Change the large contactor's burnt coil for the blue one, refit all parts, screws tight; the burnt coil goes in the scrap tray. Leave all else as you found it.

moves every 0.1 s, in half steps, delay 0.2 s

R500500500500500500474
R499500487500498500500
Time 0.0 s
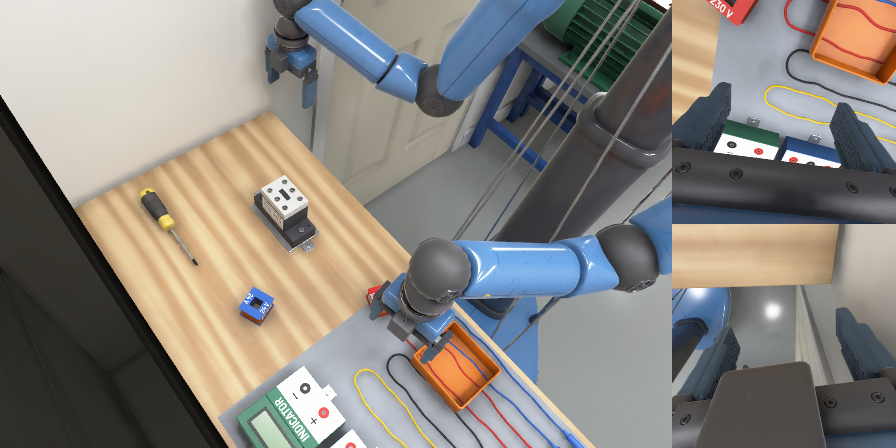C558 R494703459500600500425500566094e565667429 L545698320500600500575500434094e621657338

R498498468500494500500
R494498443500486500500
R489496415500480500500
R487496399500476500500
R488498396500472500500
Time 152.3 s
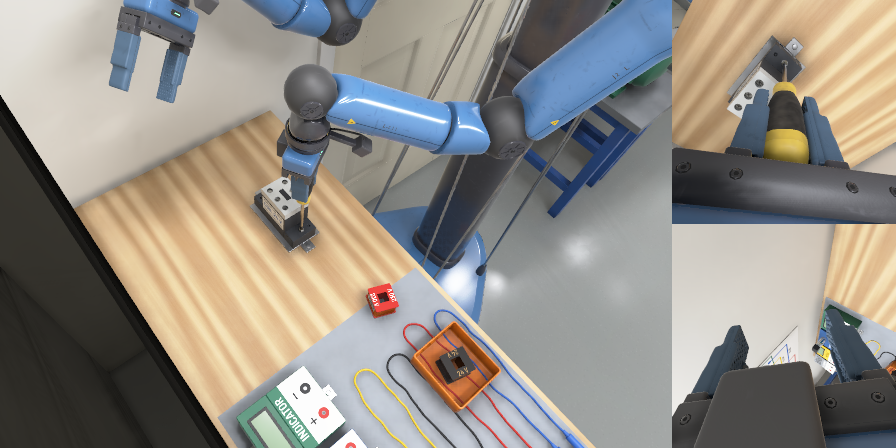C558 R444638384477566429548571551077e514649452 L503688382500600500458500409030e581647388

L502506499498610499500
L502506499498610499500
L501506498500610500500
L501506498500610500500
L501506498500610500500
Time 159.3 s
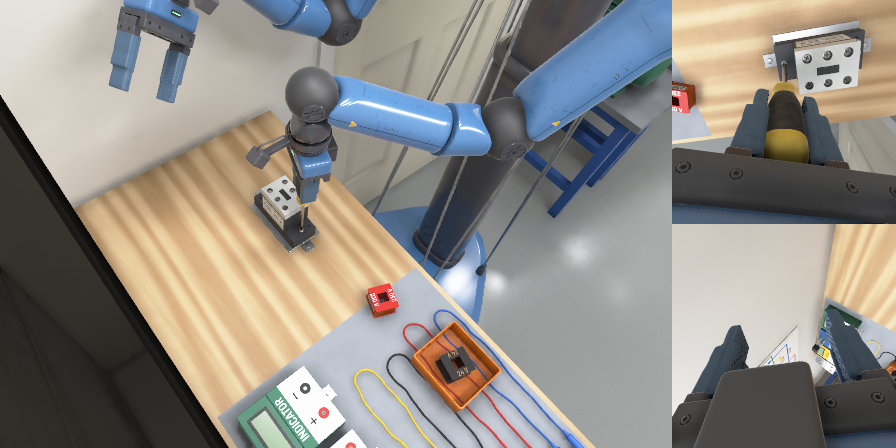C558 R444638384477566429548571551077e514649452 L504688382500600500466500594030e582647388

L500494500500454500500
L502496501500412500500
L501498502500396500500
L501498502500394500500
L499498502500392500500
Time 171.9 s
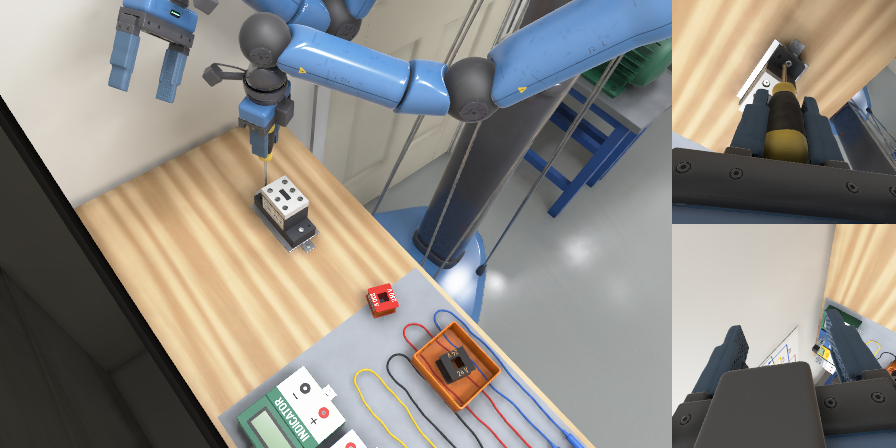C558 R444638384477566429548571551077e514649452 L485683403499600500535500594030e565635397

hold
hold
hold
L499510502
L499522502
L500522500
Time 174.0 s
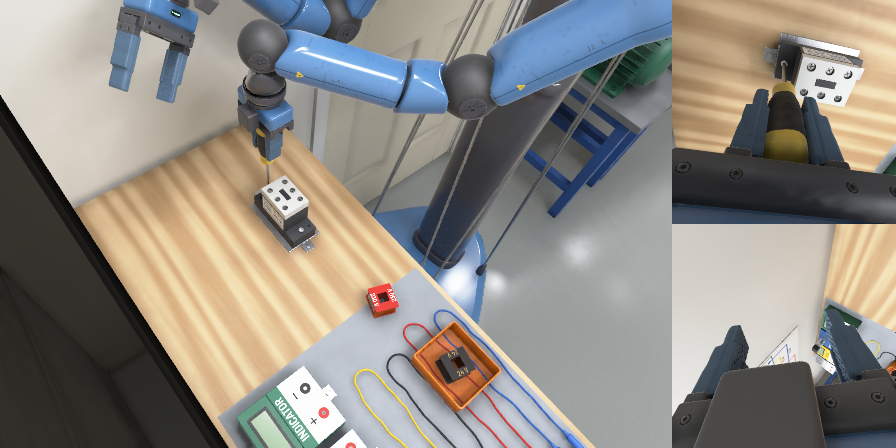C558 R444638384477566429548571551077e514649452 L485688404500600500557500418030e565635397

L502504501500608500500
L502504501500608500500
L502504501500608500500
L502504499500608500500
L501504498500610500500
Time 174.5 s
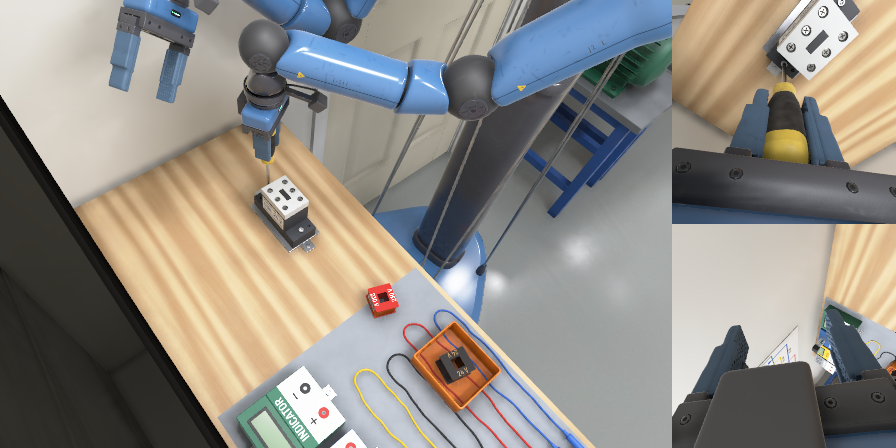C558 R444638384477566429548571551077e514649452 L486688404500600500459500409030e565635397

L500504500500608500500
L500504500500608500500
L500504500500608500500
L501504498500608500500
L501504498499608502500
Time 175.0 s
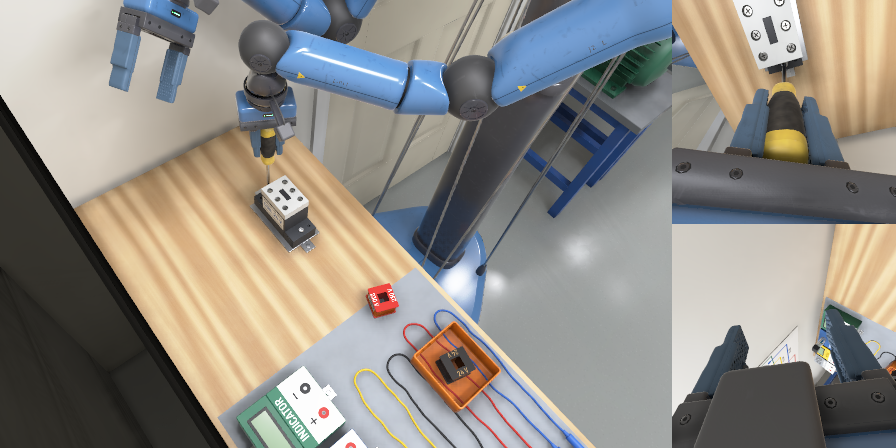C558 R444638384477566429548571551077e514649452 L486688404500600500400500498030e565635397

L501504498499608502500
L500504500500608500500
L500504500500608500500
L500504500500602500500
L500504500500562500500
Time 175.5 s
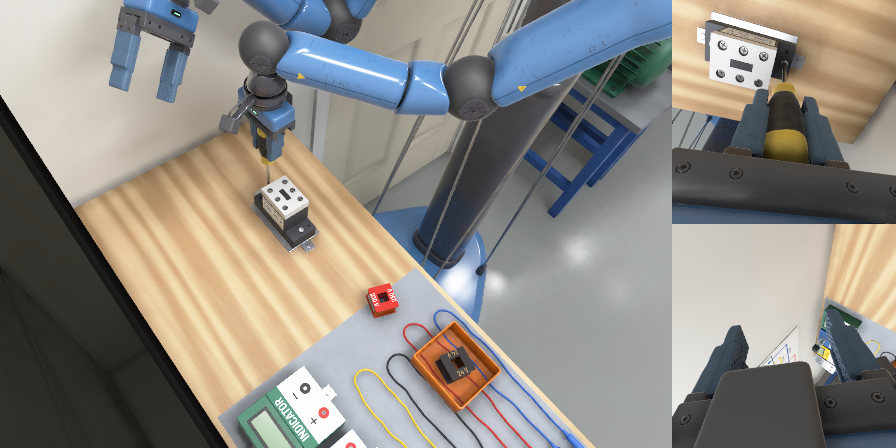C558 R444638384477566429548571551077e514649452 L486688403500600500438500579030e565635397

L500504500500522500500
hold
hold
L502498499
L502494499500492500500
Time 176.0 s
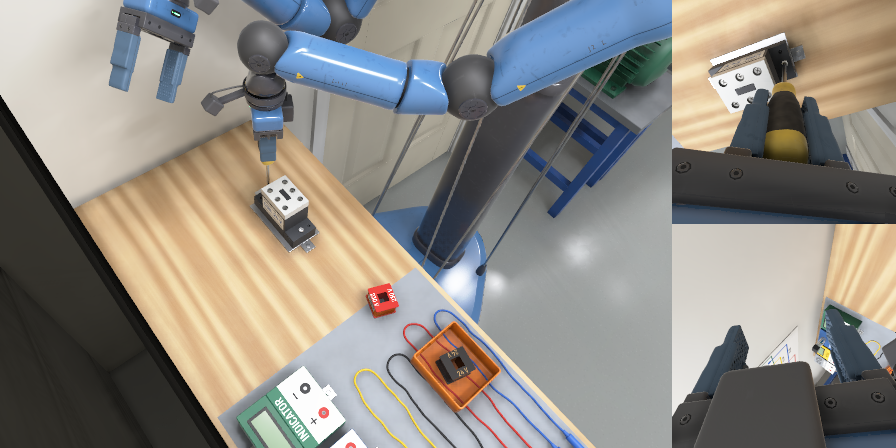C558 R444638384477566429548571551077e514649452 L486688403500600500482500598030e565635397

L502494499500454500500
L502496501500414500500
L502498501500396500500
L501498502500392500500
L499498502500392500500
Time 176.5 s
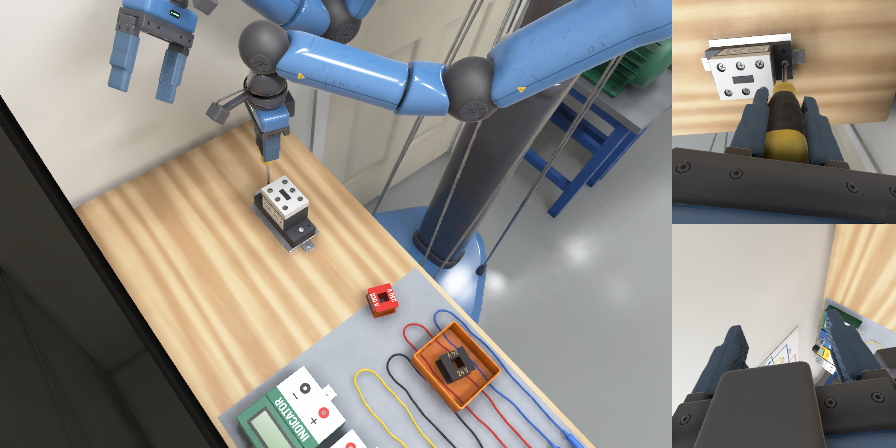C558 R444638384477567429548571551077e514649452 L486687403500600500450500587030e565636397

L500498500500392500500
L500498500500392500500
L502500501500392500500
L501498502500392500500
L499498502500392500500
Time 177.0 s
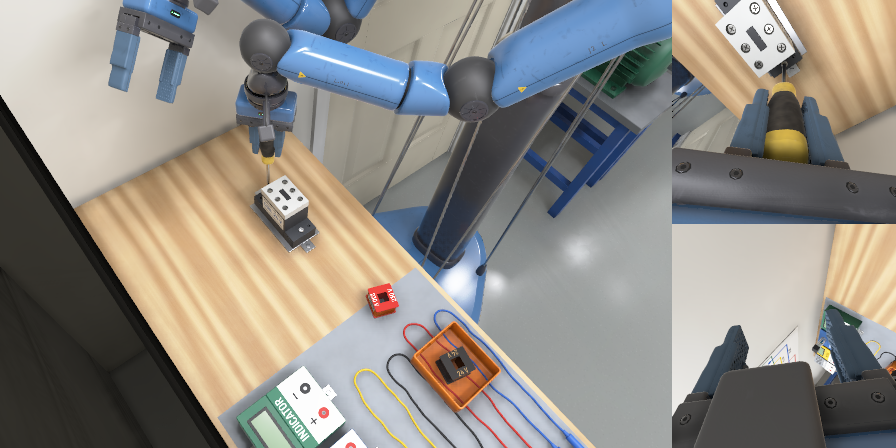C558 R444638384477566429548571551077e514649452 L486687403499600500400499501030e566636397

L499498502500392500500
L500500500500392500500
L500500500500392500500
L500498500502392501500
L500498500502392501500
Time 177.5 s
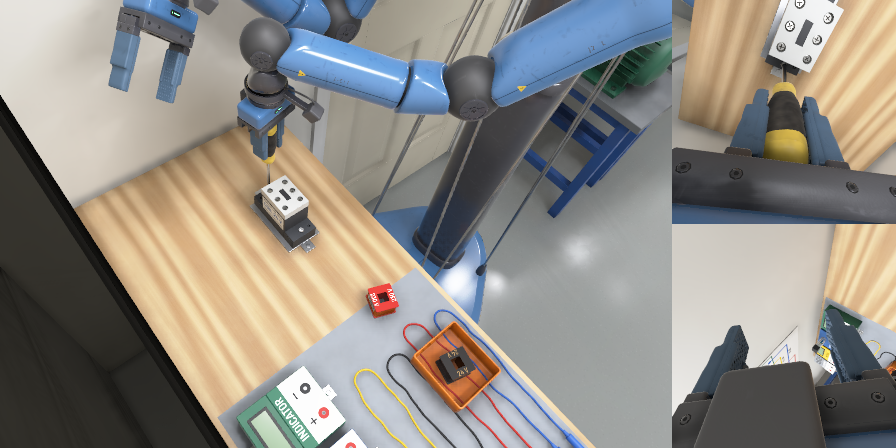C558 R444638384477566429548571551077e514649452 L486687404500600499458499409030e565635397

L500500500500392500500
L500500500500392500500
L500498500500392500500
L500498500500392500500
L500498500500392500500
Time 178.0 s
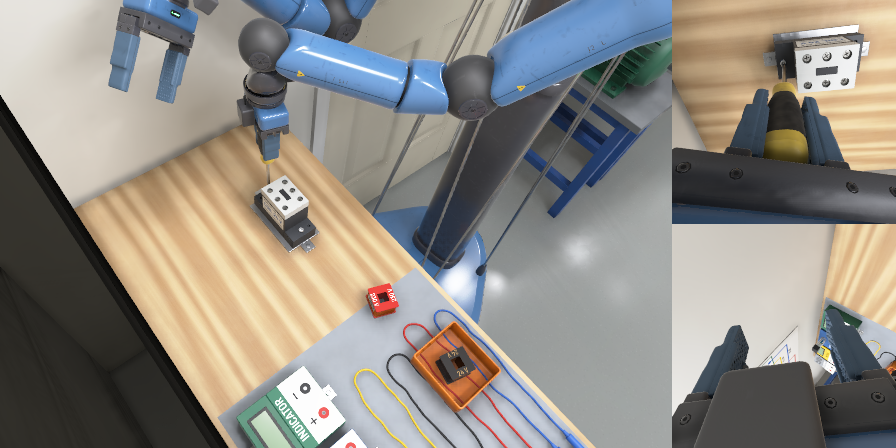C558 R444638384477566429548571551077e514649452 L486687404500600500548500413030e565635397

L500500500500392500500
L500500500500392500500
L501498498502392501500
L501500498502400501500
L502506501500438500500
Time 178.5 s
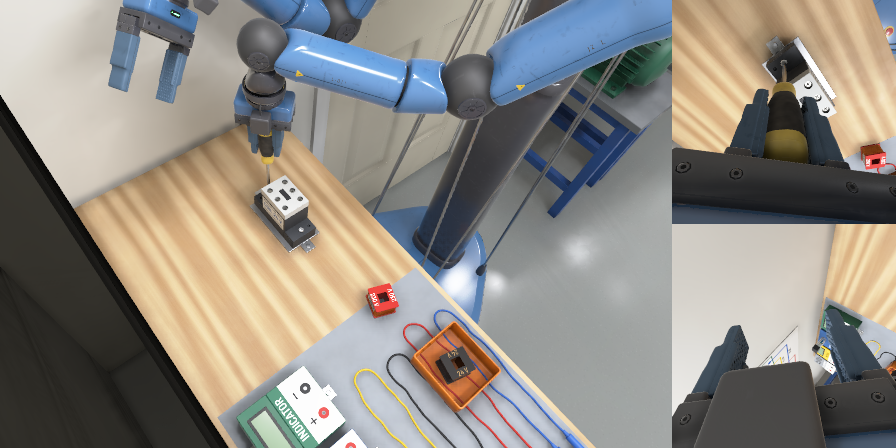C558 R444638384477566429548571551077e514649452 L485687404500600500600500507030e565635397

L502510501498486499500
L502508501500542500500
L502508501500588500500
L500508500500606500500
L500506500501610498500
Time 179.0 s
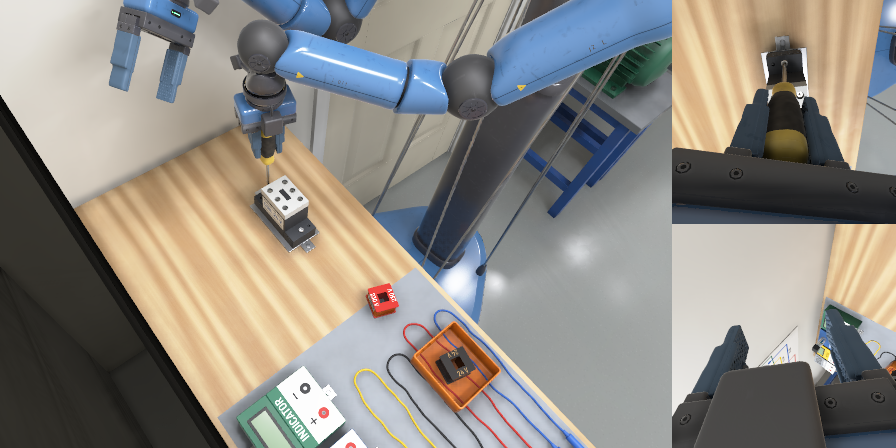C558 R444638384477566429548571551077e514649452 L485688404500600500595500531030e565635397

L500506500500610500500
L502506501500610500500
L502506501500610500500
L502506501500610500500
L502506501500610500500
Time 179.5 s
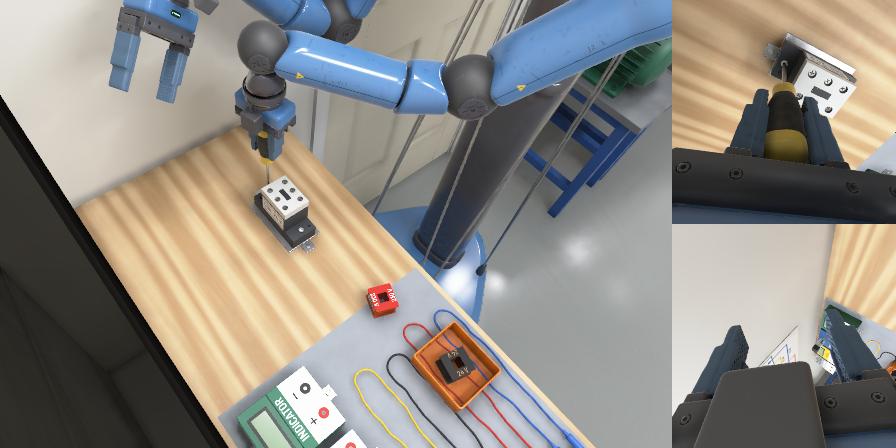C558 R444638384477566429548571551077e514649452 L485688404500600500576500435030e565635397

L502506501500610500500
L502506501500610500500
L502506501498610499500
L502506501498610499500
L502506499500610500500
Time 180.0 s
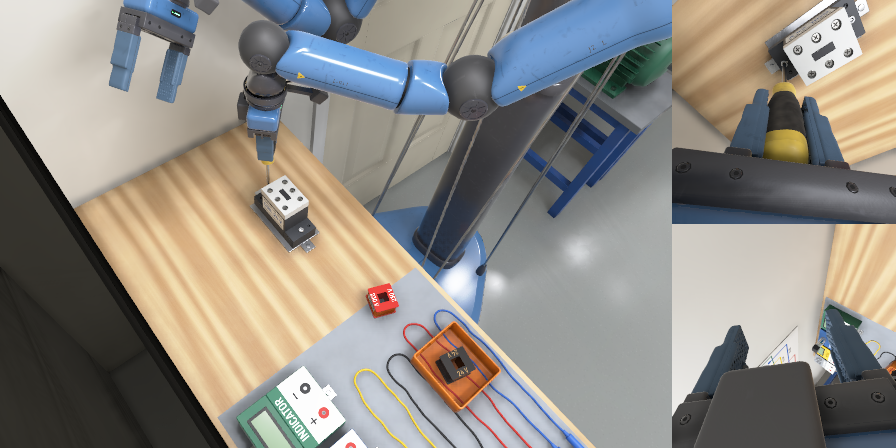C558 R444638384477566429548571551077e514649452 L486688404500600500482500402030e565635397

L502506499500610500500
L502506499500610500500
L501506498500612500500
L501506498500610500500
L501506498498610499500
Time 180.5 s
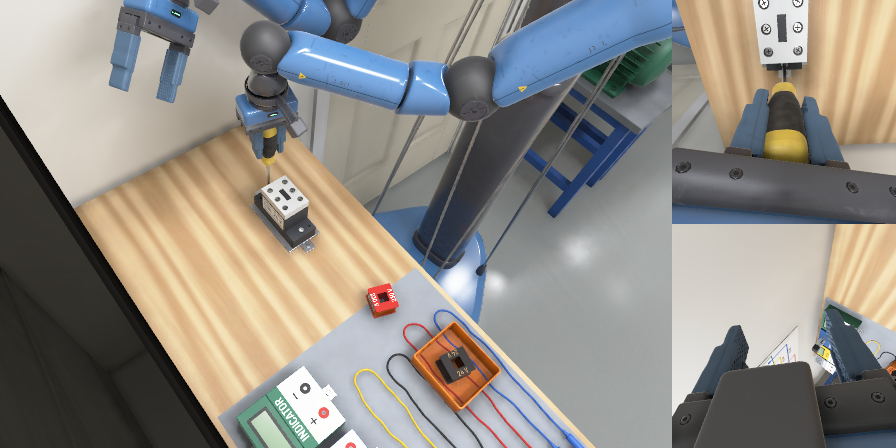C558 R444638384477566429548571551077e514649452 L486688404499600500406499465030e566636397

L501506498498610499500
L501506498500610500500
L501506498500610500500
L500506500500610500500
L500506500500602500500
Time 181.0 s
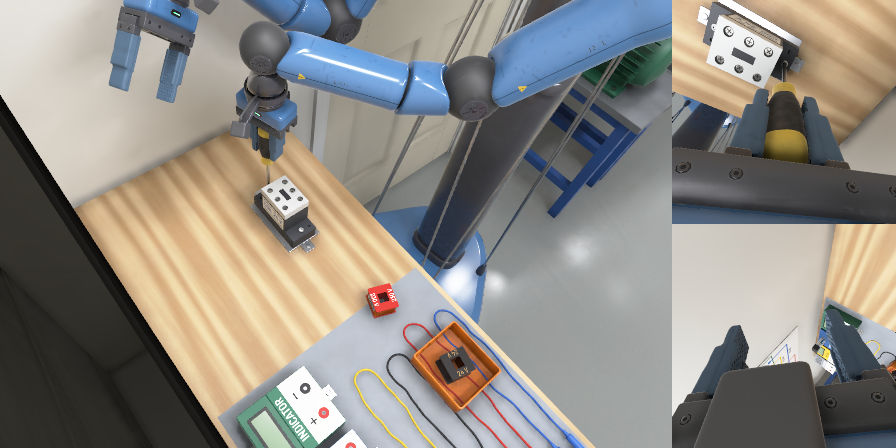C558 R444638384477566429548571551077e514649452 L486688403500600500423500564030e565635397

L500506500500564500500
L500506500500524500500
hold
hold
L502500499
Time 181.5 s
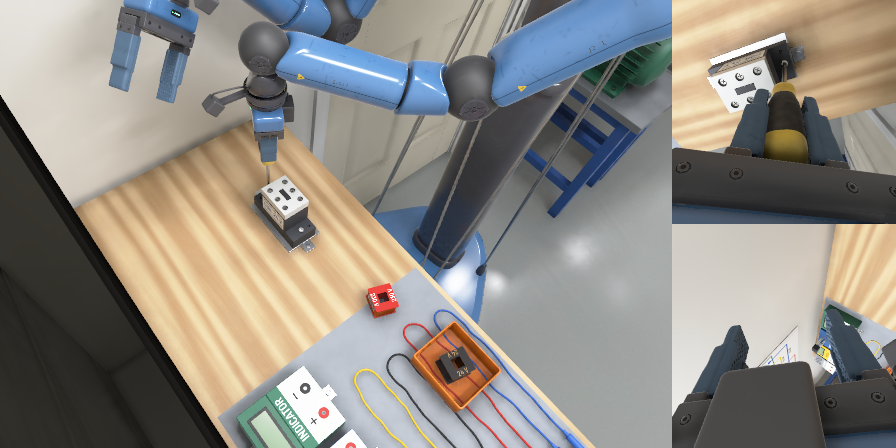C558 R444638384477566429548571551077e514649452 L486688403500600500482500598030e565635397

L502494499500494500500
L500494500500454500500
L500496500500412500500
L502496501500396500500
L502498501501394498500
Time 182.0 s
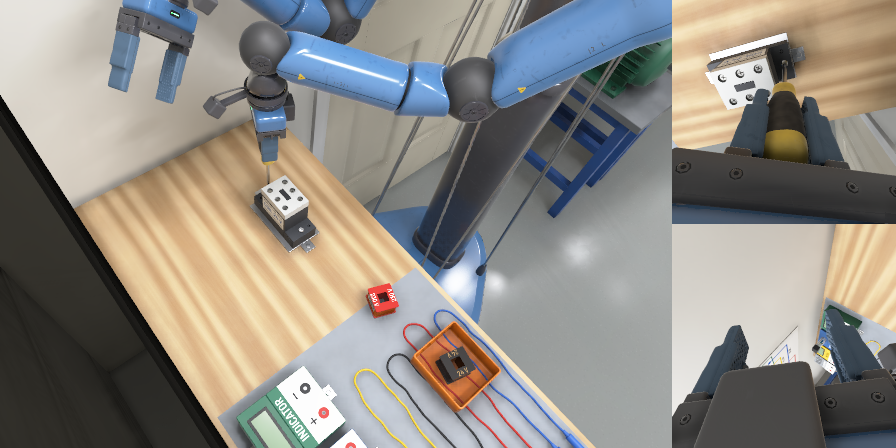C558 R444638384477567429548571551077e514649452 L486688403500600500467499594030e566636397

L501500502501392498500
L499498502500392500500
L500498500500392500500
L502500501500392500500
L502500501500392500500
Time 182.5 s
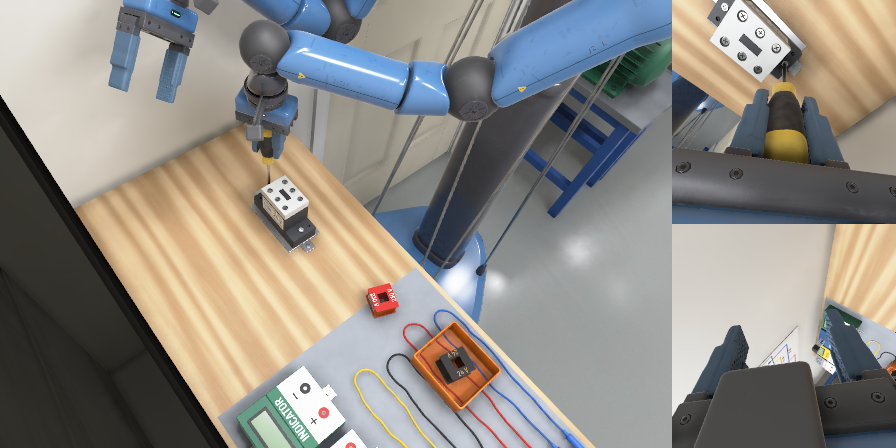C558 R444638384477566429548571551077e514649452 L486687403500600500402500521030e566636397

L499498502500392500500
L499498502500392500500
L499498502500392500500
L500500500500392500500
L500500500500392500500
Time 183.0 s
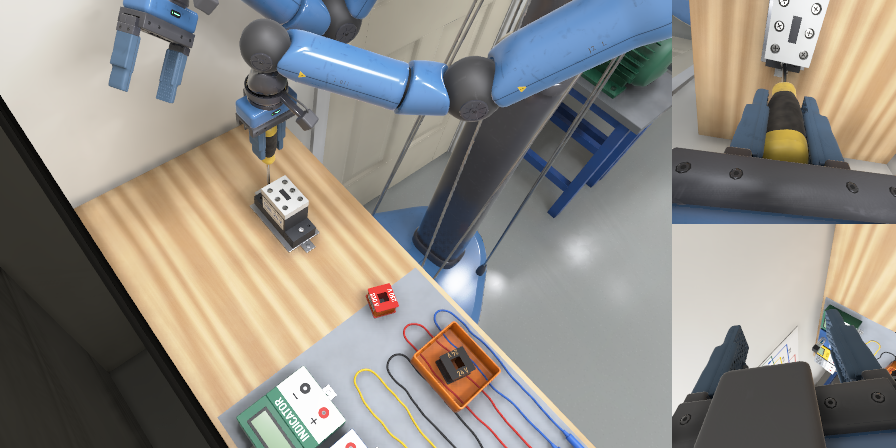C558 R444638384477566429548571551077e514649452 L486687404500600500432499426030e566636397

L500498500500392500500
L500498500500392500500
L500500500500392500500
L500500500502392501500
L500498500502392501500
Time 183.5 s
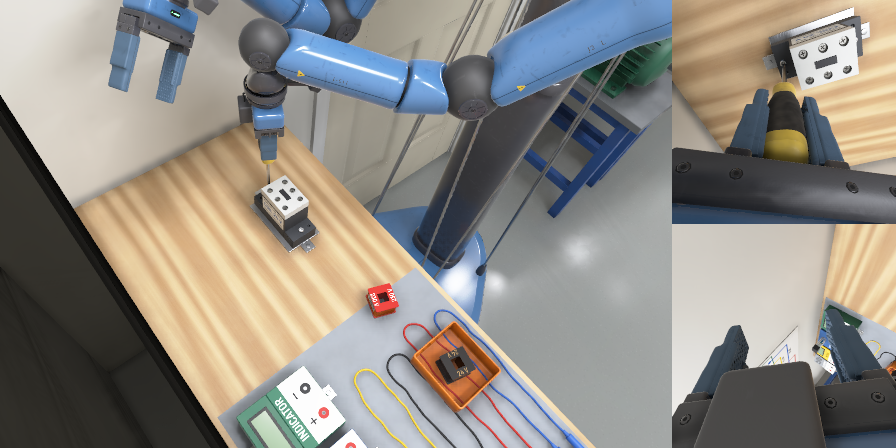C558 R444638384477566429548571551077e514649452 L486687404500600499539499408030e565635397

L500498500500392500500
L500498500500392500500
L500500500500392500500
L501500498500392500500
L501500498500400500500
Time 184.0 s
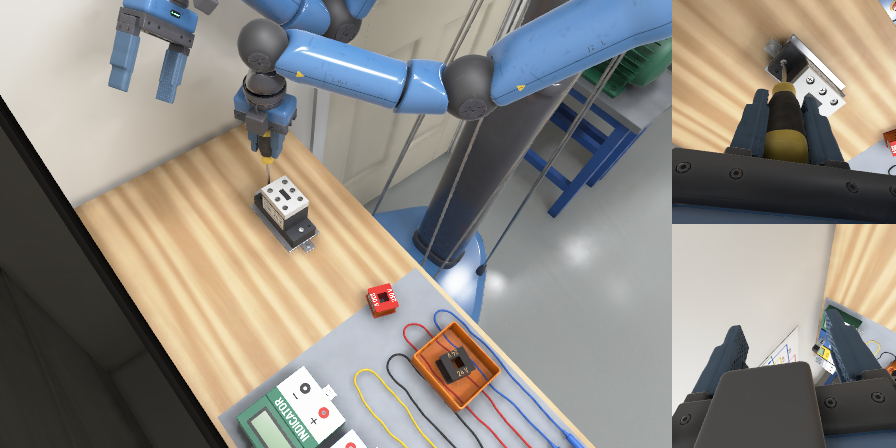C558 R444638384477566429548571551077e514649452 L486687404500600500599500487030e565635397

L500504500500438500500
L502510501500486500500
L502508501500542500500
L502508501500588500500
L502508501500608500500
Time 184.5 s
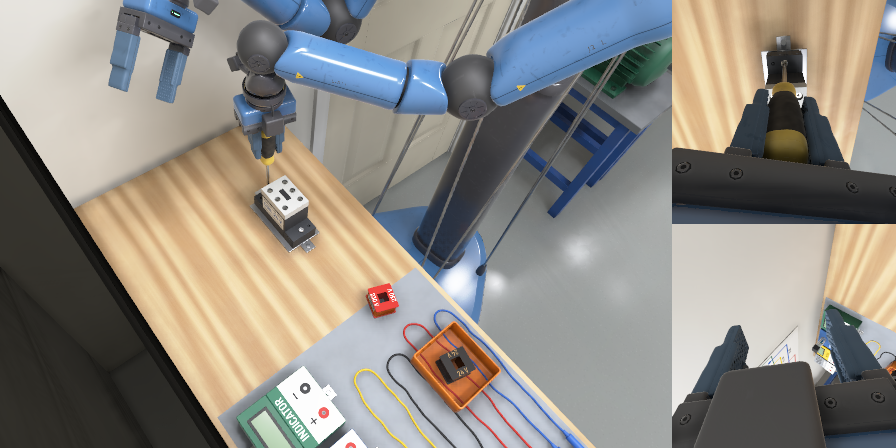C558 R444638384477566429548571551077e514649452 L485688403500600500592500538030e565635397

L502506501501610498500
L502506501501610498500
L502506501500610500500
L502506501500610500500
L502506501500610500500
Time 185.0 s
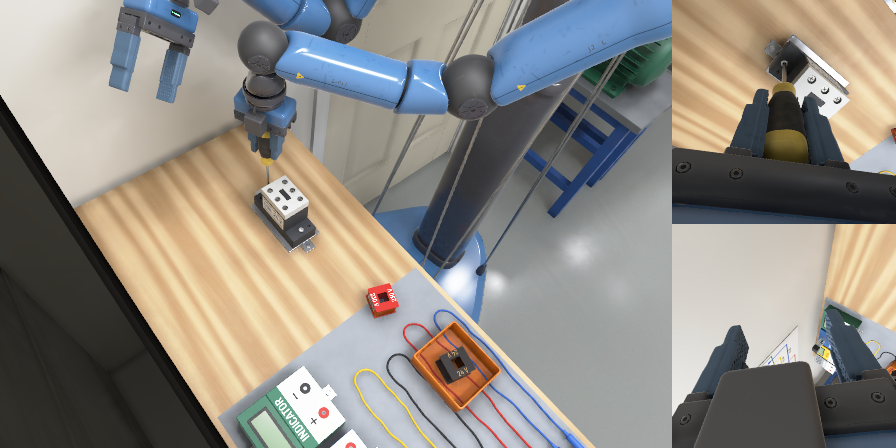C558 R444638384477566429548571551077e514649452 L485688404500600500582500443030e565635397

L502506501500610500500
L502506501498610499500
L502506501498610499500
L502506499500610500500
L502506499500610500500
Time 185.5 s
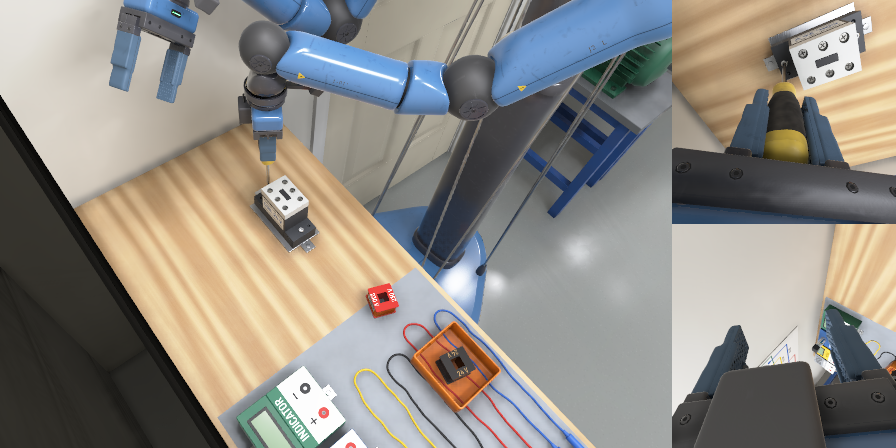C558 R444638384477566429548571551077e514649452 L486688404500600500503500400030e565635397

L502506499498610499500
L502506499498610499500
L501506498500610500500
L501506498498612499500
L501506498498612499500
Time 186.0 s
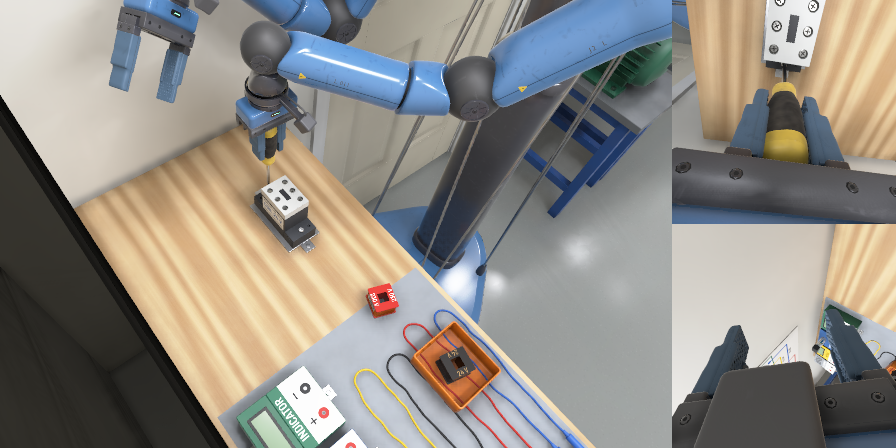C558 R444638384477566429548571551077e514649452 L486688404499600500415499447030e566636397

L501506498500610500500
L501506498500608500500
L501506498500610500500
L501506498500610500500
L501506498500610500500
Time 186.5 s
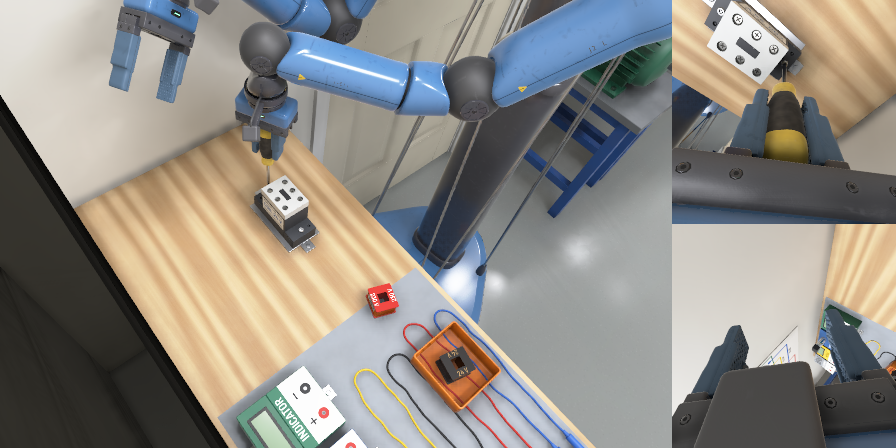C558 R444638384477566429548571551077e514649452 L486688403500600500411500546030e565635397

L500506500500602500500
L500506500500564500500
hold
hold
L502506501500502500500
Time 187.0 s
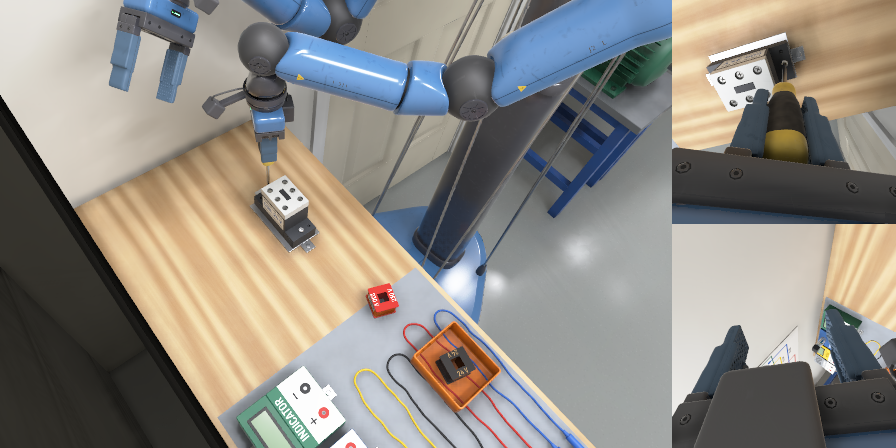C558 R444638384477566429548571551077e514649452 L486688403500600501481500598030e565635397

hold
hold
L502500501
L502494501500494500500
L502494501500454500500
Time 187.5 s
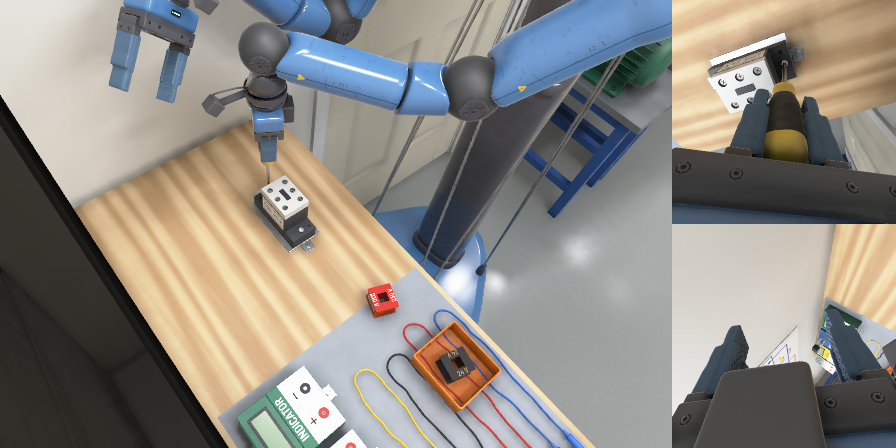C558 R444638384477566429548571551077e514649452 L486688403500600500482500598030e565635397

L502496501500412500500
L502498501500396500500
L502498501500394500500
L500498500500392500500
L500498500500392500500
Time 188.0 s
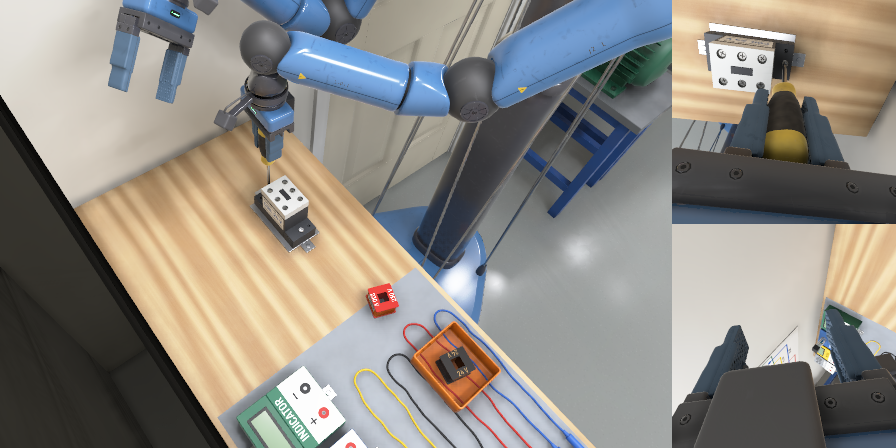C558 R444638384477566429548571551077e514649452 L486688403499600500425500567030e566636397

L499498502500392500500
L501500502501392498500
L500500500500392500500
L500498500500392500500
L501498502500392500500
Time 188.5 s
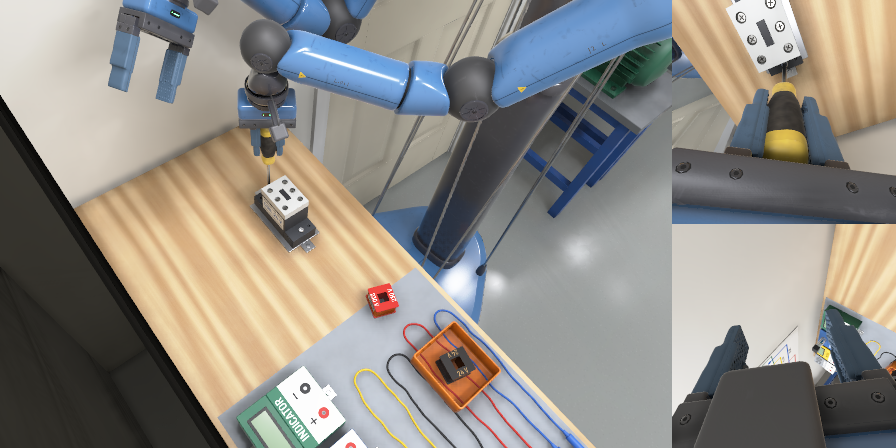C558 R444638384477566429548571551077e514649452 L486688404500600500402500480030e566636397

L499498502500392500500
L500500500500392500500
L500500500500392500500
L500500500500392500500
L500498500500394500500
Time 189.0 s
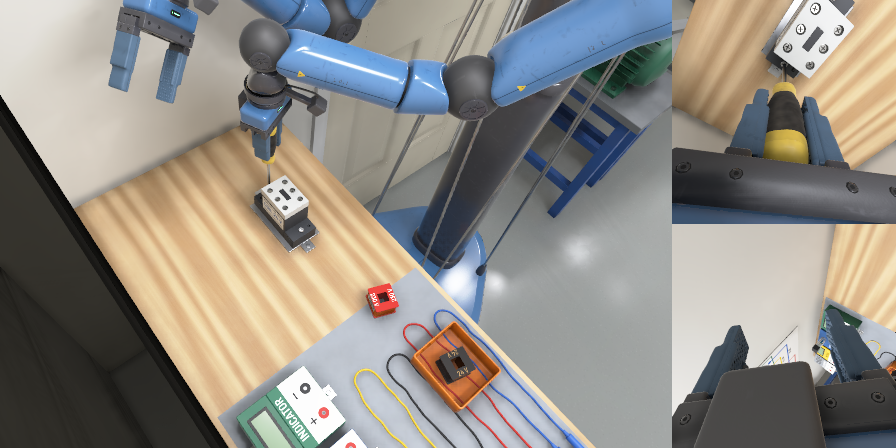C558 R444638384477566429548571551077e514649452 L486688404500600499468500405030e565635397

L500498500500392500500
L500500500500392500500
L500500500500392500500
L500498500500392500500
L501498498500392500500
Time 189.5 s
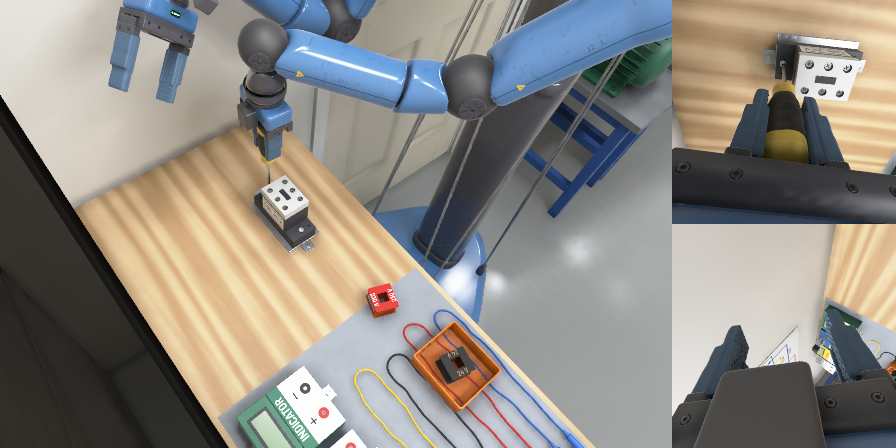C558 R444638384477566429548571551077e514649452 L486688404500600499565499424030e565635397

L501500498500392500500
L500500500500392500500
L500500500500400500500
L502504501499438502500
L502510501499486502500
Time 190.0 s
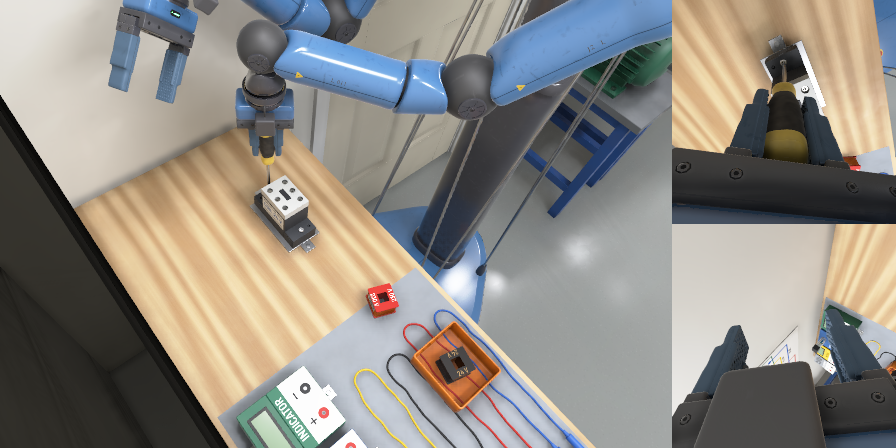C558 R444638384477566429548571551077e514649452 L486688404501600500598499518030e565635397

L502508501500542500500
L502508501501588498500
L500508500501606498500
L500506500501610498500
L502506501500610500500
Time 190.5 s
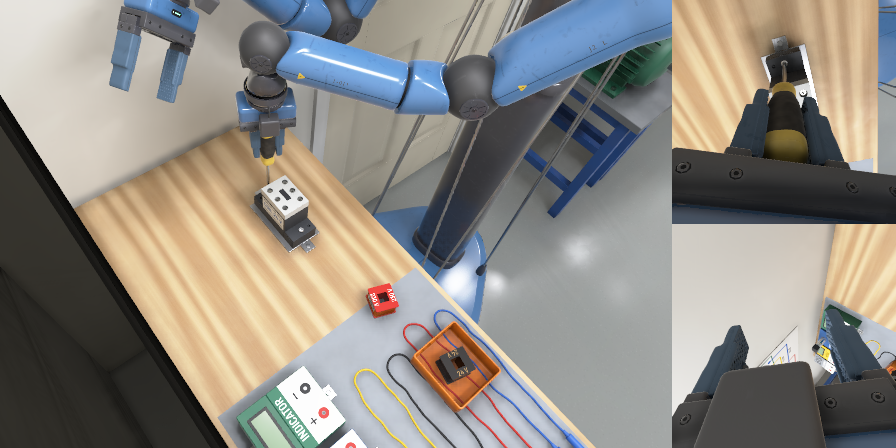C558 R444638384477566429548571551077e514649452 L486688404500600500599500512030e565635397

L504506501500610500500
L504506501500610500500
L502506501500610500500
L502506501499610498500
L502506501499610498500
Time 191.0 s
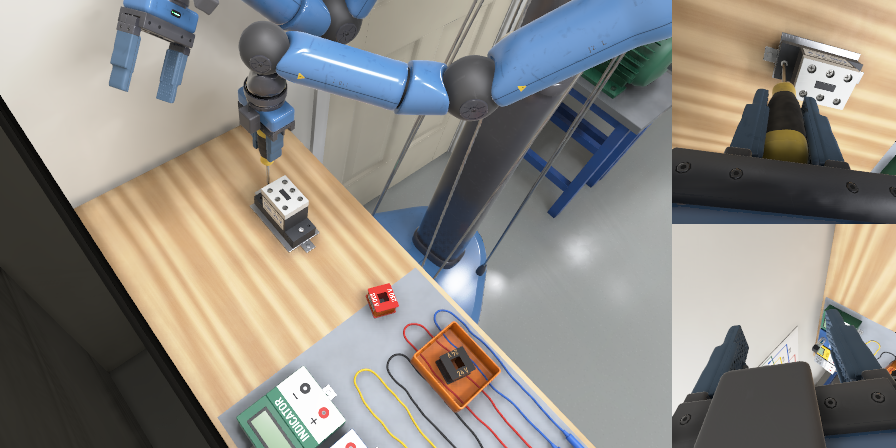C558 R444638384477566429548571551077e514649452 L486688404499600500561500420030e565635397

L502506499501610498500
L502506499500612500500
L504506499500612500500
L502506499498610499500
L502506499498610499500
